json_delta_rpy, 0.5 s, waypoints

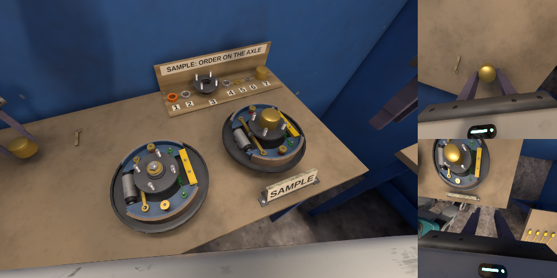R 360 -380 238, 0 0 -100, 30 -96 0, 41. L 470 513 85, 1 1 -100, -77 64 0, 51. Base. Head -4 54. Camera 143 -5 507, 58 -4 -81, -7 -100 0

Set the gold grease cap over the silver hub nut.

{"right": {"position": {"x": -0.1, "y": 0.0, "z": -0.2}}, "left": {"position": {"x": -56.8, "y": -183.2, "z": 59.2}, "rotation": {"roll": -0.6, "pitch": 0.4, "yaw": 12.4}, "grip": 0.32}, "base": {"forward": -0.1, "left": 0.1, "turn_left": 0.0}}
